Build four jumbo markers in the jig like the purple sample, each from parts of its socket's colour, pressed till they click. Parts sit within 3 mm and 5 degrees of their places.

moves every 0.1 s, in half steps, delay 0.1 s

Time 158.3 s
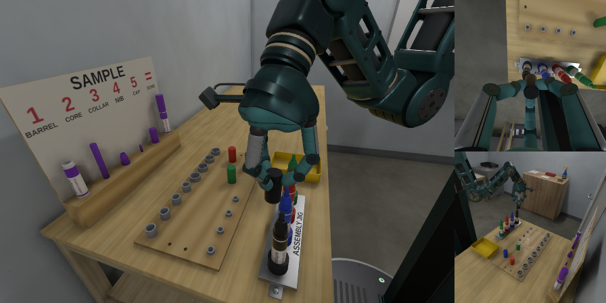C530 R514550315500600500570500571019t500484651i516509651m484509651e576532345

R507514491
hold
hold
hold
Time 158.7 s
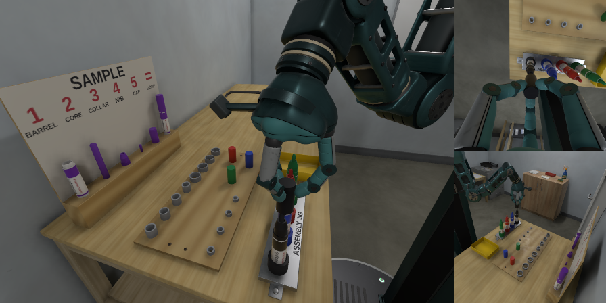C530 R517552312500600500569500572019t500484651i516509651m484509651e579533345

hold
R498498500
R496498498
R496504498t500530480i462479468m538480469
R498514500i462479468m538480468
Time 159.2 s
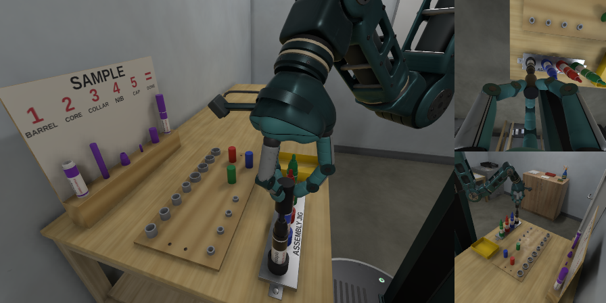C530 R516552312500600500569500572019t500484651i516509651m484509651e578533345

R500526502i462479468m538480468
R500536500i462479468m538480468
R502540500i462479468m538480469
R502538500i462480468m538480469
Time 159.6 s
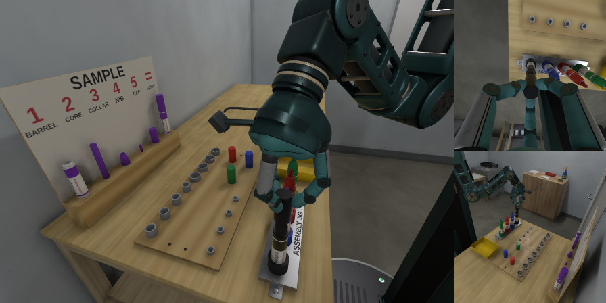C530 R516558312500600500569500572019t500484651i516509651m484509651e581533346

R500534500i462480468m538480468
R500526500i462480468m538480468
R502520500i462480468m538480468
R502518500i462480468m538480469
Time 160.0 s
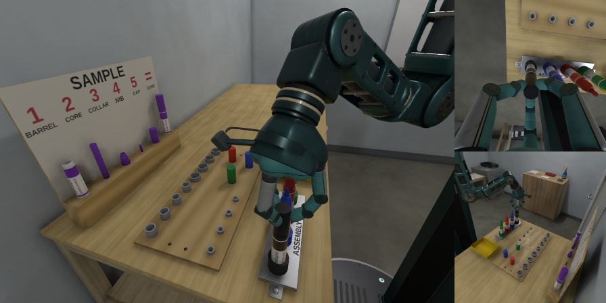C530 R516565312500600500569500572019t500484651i516509651m484509651e584534347

R502520502i462480468m538480468
R502526502i462480469m538480469
R502526502
hold
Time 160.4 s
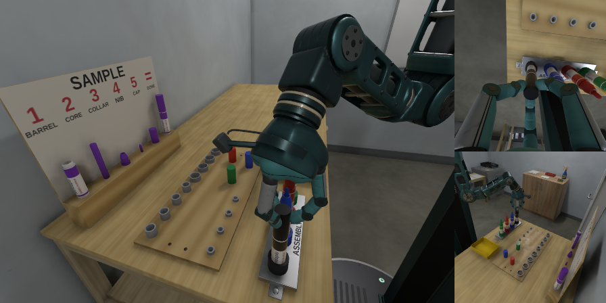C530 R516566312498600499569502572019t500484651i516509651m484509651e585534348

hold
R502514502t500516492i479488488m521488488
R502506500t500499500i499500500m501500500
R500506500i501500500m499500500
Rt500499500i501500500
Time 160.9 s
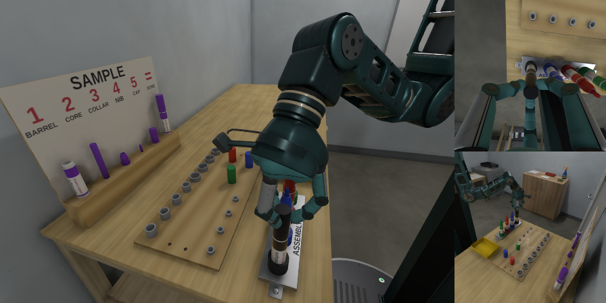C530 R516565312499600500569501572022t500482652i518510651m483510651e585534348

Rt500499500i501500500m499500500
Rt500498500i501501500m499501500
Rt500492500i505503500m494503500
Rt500490500i507504500m494504500
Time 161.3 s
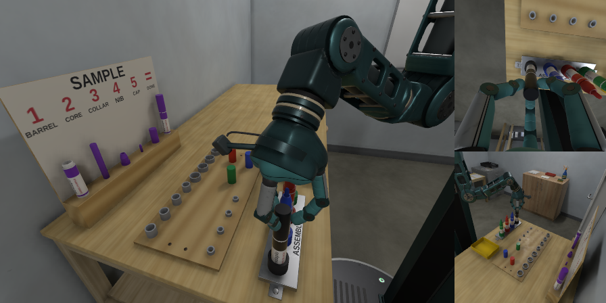C530 R516566312500600500569500572026t500480652i519511652m481511651e585534348

Rt500493501i504503501m496503501
hold
R500496500t500502501i499499501m501500501
R500476500t500503499i496498499m504498499
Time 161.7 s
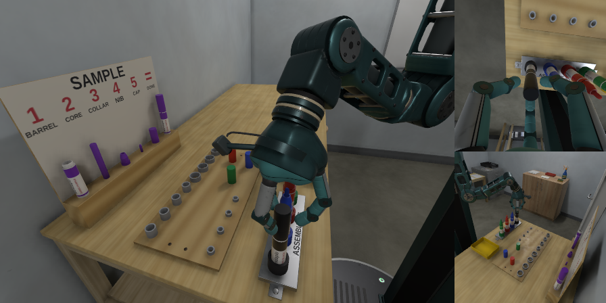C530 R516566312500600500569500572040t500472653i525514652m476514652e585534348

R500454500t500514494i483490492m517490492
R500438502t500504499i496498499m504498499
R499432508t500510497i488493495m511493495
R497448528t500494503i507504504m492505504
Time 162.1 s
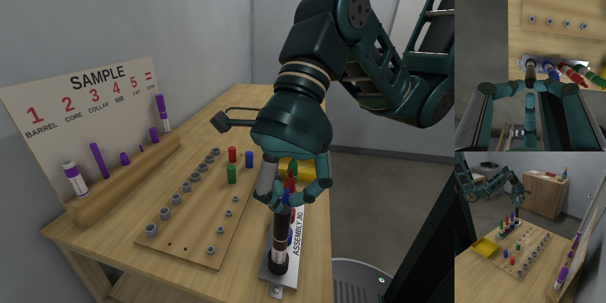C530 R516556312499600500569501572019t500480650i515509649m486508649e582533346

R497476553
R495504577
R495522595
R493534603
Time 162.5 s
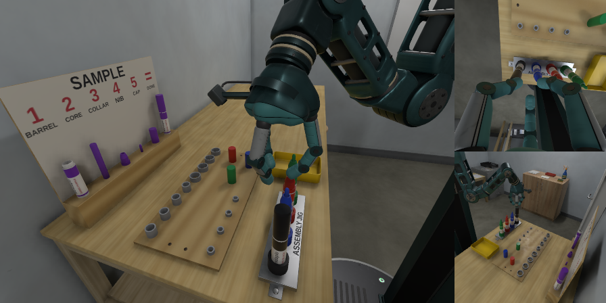C530 R515552325500600500569501572031t500476652i520512652m479512652e579533348

R493540601
R493542599
R493542599
R493542601
